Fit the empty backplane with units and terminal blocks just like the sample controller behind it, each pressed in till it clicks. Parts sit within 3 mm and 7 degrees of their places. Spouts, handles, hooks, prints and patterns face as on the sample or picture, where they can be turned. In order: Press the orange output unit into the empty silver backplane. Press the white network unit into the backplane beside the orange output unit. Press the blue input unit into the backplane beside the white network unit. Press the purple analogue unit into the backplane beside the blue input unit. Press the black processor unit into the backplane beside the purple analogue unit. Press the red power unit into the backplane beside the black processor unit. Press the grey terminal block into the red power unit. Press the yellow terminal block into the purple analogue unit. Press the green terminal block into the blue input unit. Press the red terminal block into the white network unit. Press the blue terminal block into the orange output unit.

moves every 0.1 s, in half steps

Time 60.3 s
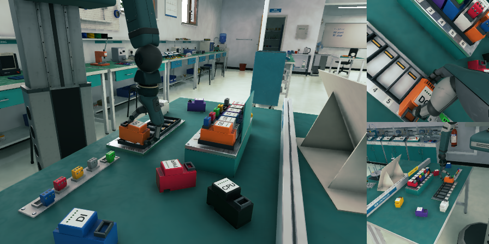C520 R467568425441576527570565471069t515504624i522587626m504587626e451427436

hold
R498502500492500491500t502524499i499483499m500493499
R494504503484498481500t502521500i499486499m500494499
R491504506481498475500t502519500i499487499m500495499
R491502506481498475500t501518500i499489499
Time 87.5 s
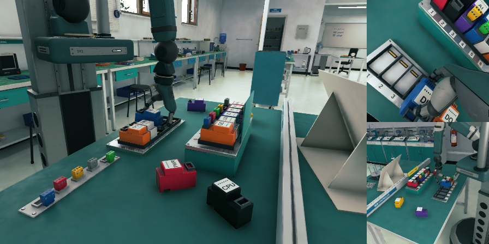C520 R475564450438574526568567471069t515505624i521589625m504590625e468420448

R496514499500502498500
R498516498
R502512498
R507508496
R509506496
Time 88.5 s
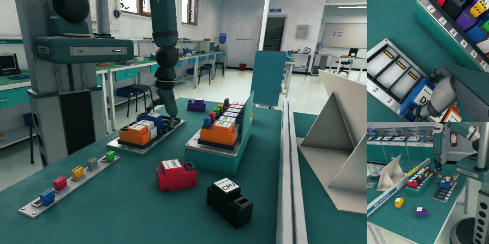C520 R477568449439575526568567470069t515505624i521588625m504589625e470423447

Rt503529498m500491500
R500502498500500498500t503527498i499483499
R496502499496500489500t503524499i499485500m500492500
R492504502491502477500t502522499i499487500m500494500
R488504502490502471500t501521499i499488500
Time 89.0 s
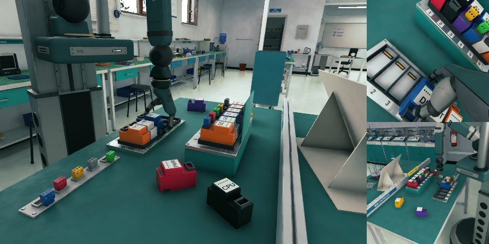C520 R476568449447581524575558467070t516504624i521588626m504589626e469422447

R488504502490502469500t501520499m500495499
R492504502490502469500i500489499
R498506500490502469500t501518500i500489500
R502510500491502475500t501517499i500488499m500494499
R500516500494500481500t501518499i500489500m500494500
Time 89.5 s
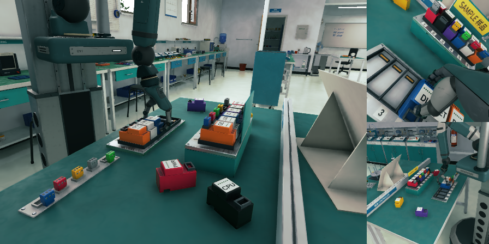C520 R476569449468593517585536462062t515506624i521582625m504584625e469421447

R498528502496500489500t501519499m500496500
R496536503i500493499m500497500
R494536501t502523499i500494499m500498500
hold
R491534504
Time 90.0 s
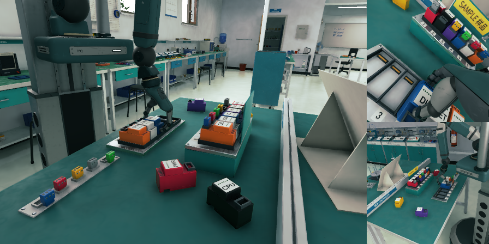C520 R477570449467593517585537462061t515503624i521578625m504580625e469422446

hold
R491530506t501518500i500497500
R489518506t500506500i500499500
R489504508t500499500i500501500m500501500
R491502506t500496500i500503500m500503500
R496500503t501493500i500504500m500505500
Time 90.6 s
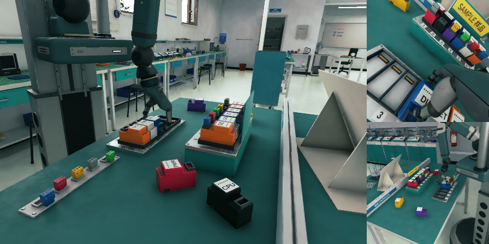C520 R476569449469594517586535462063t514503624i521580625m504582625e469422447

R498494502i500510500m500508500
R500486502t501495500
R502472500t501500500
R505460503t500498500i500507500m500507500
R515450526502496502500t500501500
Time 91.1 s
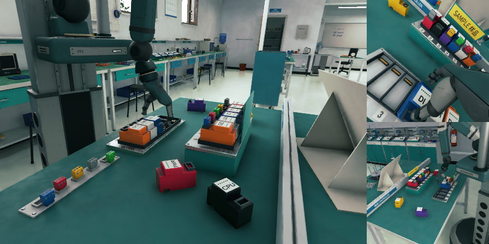C520 R477564449471595516587533462078t515498624i521591625m504590625e465417449

R531446555505494505500
R547456583507490507500
R556470599508488509500
R560484610508488511500
R563490614506488511500
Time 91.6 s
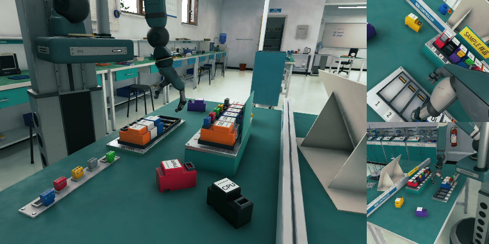C520 R488554469464591519587540472082t515498624i521595625m504595625e460409465

R562494616504488511500
R562498616504488511500
R562500616502488512500
R561502614500488510500
R561502614500488510500
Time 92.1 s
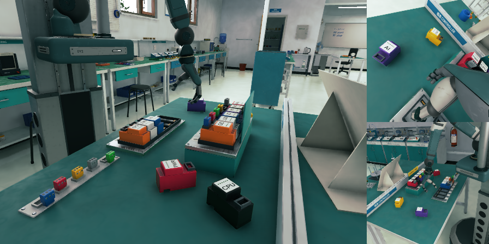C520 R503553498453587517585550483082t515498624i521595625m504595625e465414482

R559502613500490510500
R561504612498490511500
R561506612498488509500
R558508609498488509500
R555510601498490509500
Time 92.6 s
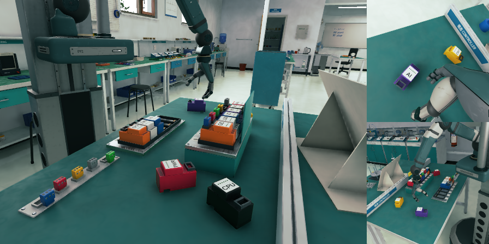C520 R518554526443582509581557490082t515498624i521595625m504595625e471427498

R544514579497492507500
R531516553499494504500
R516510528
hold
hold
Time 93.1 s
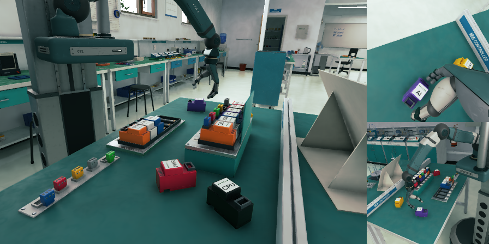C520 R525556538440580505579561493082t515498624i521595625m504595625e474438504

hold
R498520498
R497542496500502498500
R497564496
R500572498
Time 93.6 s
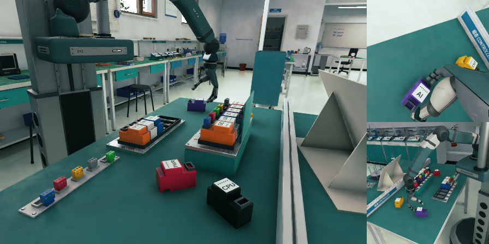C520 R525564538440580506580560492082t515498624i521595625m504595625e476443505

R498564500500500500500
R500546500t500507500i500495500m500495500
R500524500
R500512498t500507500i500495500m500495500
Rt500501500i500501500m500495500
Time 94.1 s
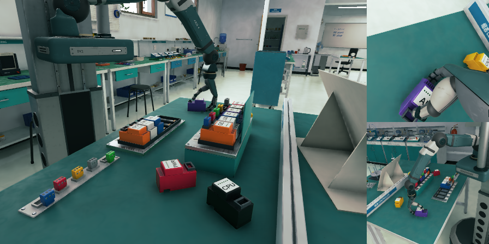C520 R525574538440580506580560492074t515502624i521591625m504591625e478451506

Rt500512501i500495500m500497500
Rt501523500i499488500m500495500
Rt501532498i499483500m500492500
hold
Rt501531497i500483499m500491499
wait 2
R495486493
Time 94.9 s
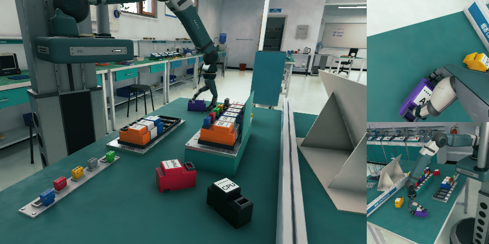C520 R525574538441580506580560492070t515504624i521589625m504589625e478451506

R489466484498502502500
R475450458498506502500
R460446430498508502500
R448456410498510502500
R444468401499510504500
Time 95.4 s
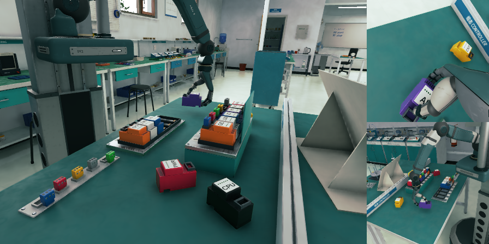C520 R516563523440580510578561487069t515506624i522590625m504590625e475435499

R441482397497510507500
R441488397499510506500
R439494398499512504500
R439496398499512504500
R439498398499512506500
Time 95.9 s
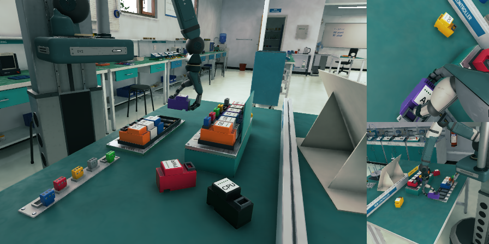C520 R500561496438577515574563478069t515506624i522590625m504590625e472423485

R441500399499510506500
R441504399501510504500
R441504399501510504500t503528497i499481499m500489499
R441506399501512506500
R445508405501510506500
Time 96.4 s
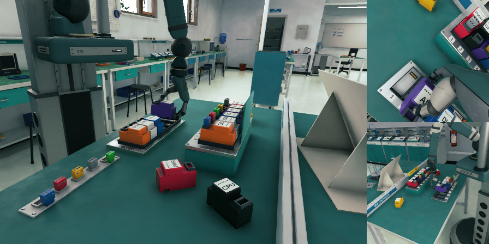C520 R485562470437575522569567472069t516506624i521590625m504590625e471419467

R455514425503508504500
R468516449502506502500
R485512476
hold
R500500502
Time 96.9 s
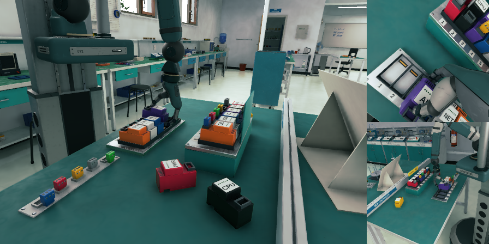C520 R480564461437574525567568470069t516506624i521590625m504590625e470420457

hold
R500500502t500528497
R498506502500498500500
R498512502500498498500
R500514502500498498500
R504512499
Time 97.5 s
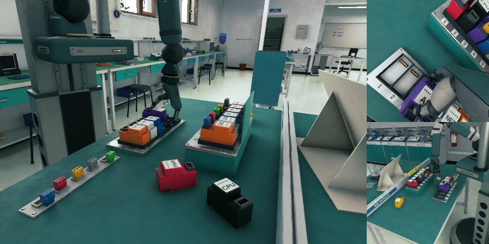C520 R480566462437574524568567471069t515506624i521590625m504590625e472422457

R506508497
R507506496
R509504496
R510502498
hold
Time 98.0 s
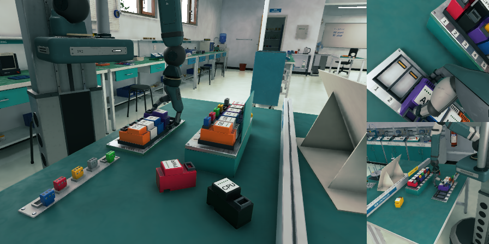C520 R481568461437574524568567471069t515505624i521589625m504590625e473423457

hold
hold
R504500497t502525498i500485500m501491499
R504500497500500498500t502522498i500486500m501492499
R500502498497502486500t501520499i500488500
R492502500495502474500t501520499m500493499
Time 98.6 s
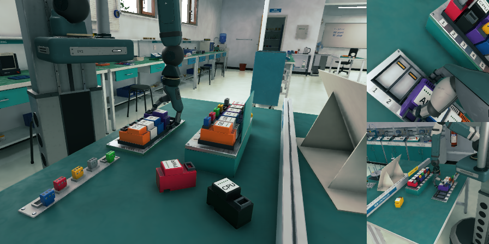C520 R481568461442578524572563470070t515504624i521588625m504589625e472423457

R488502500494504469500t501520499i500490500m500494500
R486504503493504467500t501519500i500490500
R492504502493502467500
R498506500493502467500t500518499
R504510501497502472500i500491500m500495499
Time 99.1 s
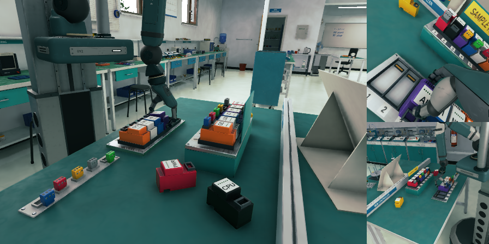C520 R480569461467592521585538465067t516504624i521585626m504587625e471421457

R504518501498502478500i500494500m500498499
R502528500t501519500i500495500m500499500
R502538500498500492500t502522499i500494499m500497500
hold
R498536498i500496500
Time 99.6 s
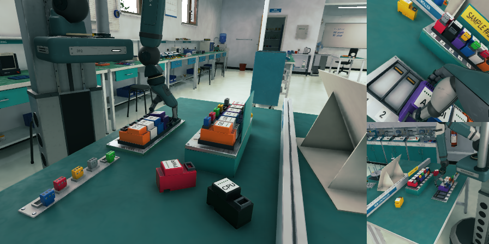C520 R481569461469593521586536464066t513500624i521580625m504582625e472422457

hold
hold
R493516497t503526499i500495500m500499500
R491500498t504534497i500490499m500496500
R493492497t504534497
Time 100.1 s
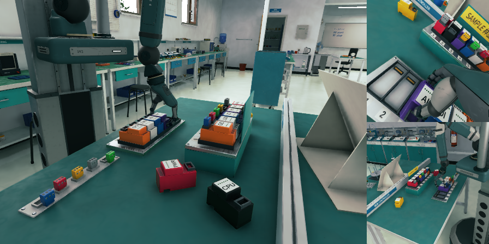C520 R481569461470593520586535464060t513508624i521582626m504583625e471422457

R497490496499500494500t504533496i499485498m500493499
R497486496502498512500i499482497m500490498
R499482496505496534500t502526496i499480497m500489498
R505478495506496542500t503528494i499481497m500490498
R507480496508498539500t503527495
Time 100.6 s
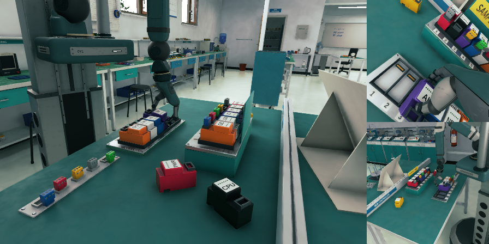C520 R480565461453585522579552468057t514513624i521585625m504585625e469418457

R512484498507498535500
R514484497506496531500
R510490498504498522500
R504496499
hold
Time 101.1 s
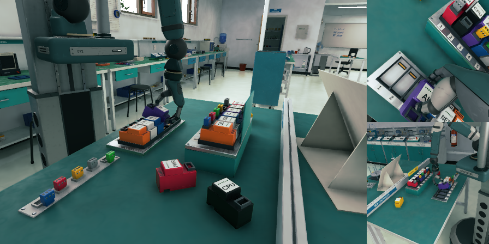C520 R482562461437574524568567471057t515513624i521585625m504585625e470419457

hold
R498498500499500494500
R494498503498500488500
R491496504496500480500
R489496504495500476500
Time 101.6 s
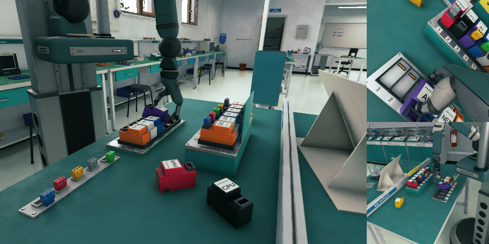C520 R481562461445581523574559469057t515513624i521585625m504585625e468417458

R488496502495500474500
R489496504495500476500
R491496504496500480500
R493498504497500486500
R496506501498500492500
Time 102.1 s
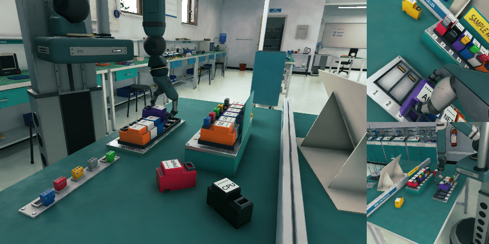C520 R480561462460589520584545468057t515513624i521585625m504585625e465414459

R498514500
R500516500
R504514497
R506510497
R507506496
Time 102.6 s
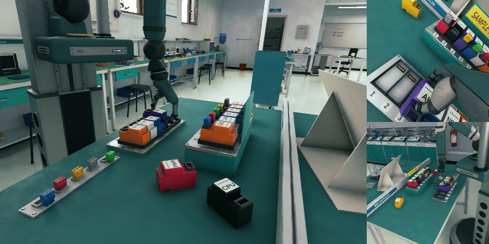C520 R480565462460590520584544468057t515513624i521585625m504585625e468417458

R509504496
R507504496
R504504497
Rt501526495i500481498m500489498
hold
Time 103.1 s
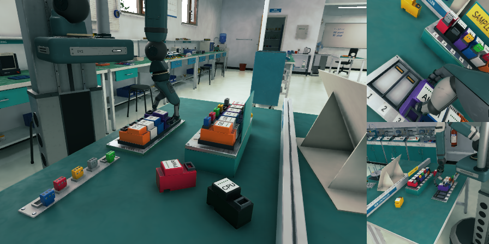C520 R481566461460590520584544468057t515513624i521585625m504585625e469418458

hold
R502504500t501523496i499483498m500491498
R500510500500500498500t501520497i499485499m500491499
R494510503499502484500t501519497i500486499m500492499
R489508504496504470500t500518498i500487499m501493499
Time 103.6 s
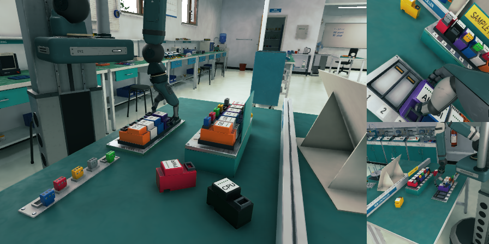C520 R481567461467592520586538466057t514512624i521584625m504584625e470420458

R489514504497504476500t500517498i500488499
R494524501i500489499m500494499
R500528500500500498500t501516498
R498530502t502516499
R496528503t502518499i499492500
